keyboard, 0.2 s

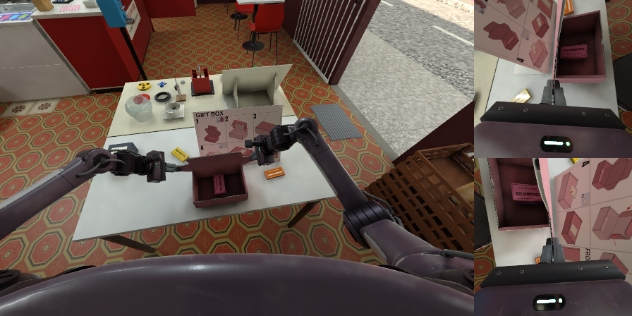R 67 610 426, -36 89 26, -16 -34 93, 2. L -246 621 377, 56 74 37, 15 34 -93, 2. Base. Head 0 55. Camera 795, 0 82 57, 100 0 0

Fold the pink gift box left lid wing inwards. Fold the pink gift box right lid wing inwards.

R> r1 x2 L> x2
